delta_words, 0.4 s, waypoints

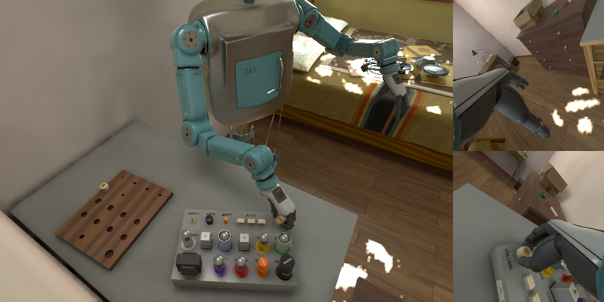R 150 731 438, 0 100 -1, 60 -1 -80, 21, tips 14 30 124, 24 65 125, 7 66 125. L 614 611 851, 0 100 0, -47 0 88, 96, tips 15 12 123, 21 -106 124, 4 -106 125. Base. Camera 816, -2 70 72, 100 3 0

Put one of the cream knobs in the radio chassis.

R down 2 tipaway 0 close 15t505533485i497483494m498483493 L right 0 B500500500
